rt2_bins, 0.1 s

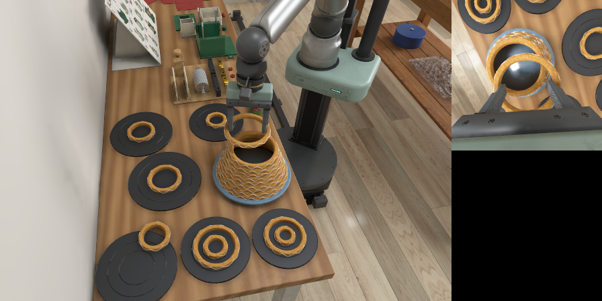R 635 -15 979, 16 7 -99, 39 -92 0, 77. Camera 1236 255 1621, -58 -33 -75, -49 87 0

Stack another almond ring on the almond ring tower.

0 133 135 125 128 129 130 70
